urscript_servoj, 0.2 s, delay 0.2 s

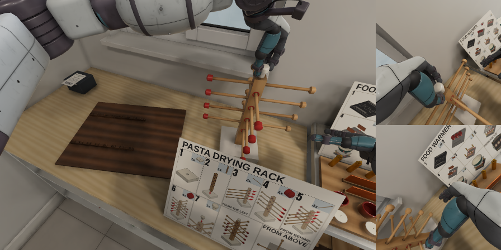R joints 70 81 -68 127 32 -32 151, 654 -281 237, 45 81 -38, 67 -58 -46, 119, tips 22 -13 152, 30 130 154, 6 130 155. L joints 114 33 -81 107 67 -73 49, 721 -48 400, 0 -2 -100, -88 47 -1, 33, tips 22 -31 153, 34 -85 155, 9 -85 155. Torso joints 482. Base. Head 17 48. Camera 189 24 684, 64 19 -74, 29 -96 0
servoj([1.2148, 1.4207, -1.1894, 2.2135, 0.5516, -0.5546, 2.6357]) # right
rq_move(0) # right
set_thumb([0.022, -0.013, 0.152]) # right
set_index([0.030, 0.130, 0.154]) # right
set_middle([0.006, 0.130, 0.155]) # right
servoj([1.9936, 0.5681, -1.4057, 1.8668, 1.1734, -1.2774, 0.8591]) # left
rq_move(184) # left
set_thumb([0.022, -0.031, 0.153]) # left
set_index([0.034, -0.085, 0.155]) # left
set_middle([0.009, -0.085, 0.155]) # left
set_torso([0.482])
set_base([0.000, 0.000, 0.0000])
set_head([0.2906, 0.8349])

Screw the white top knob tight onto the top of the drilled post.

servoj([1.2094, 1.4171, -1.1928, 2.2080, 0.5463, -0.5517, 2.6381]) # right
rq_move(1) # right
servoj([2.0329, 0.3875, -1.4634, 1.8276, 1.0107, -1.7993, 1.7017]) # left
rq_move(198) # left
set_thumb([0.022, -0.036, 0.153]) # left
set_index([0.034, -0.083, 0.155]) # left
set_middle([0.009, -0.080, 0.155]) # left
set_torso([0.484])
set_base([0.000, 0.000, -0.0002])
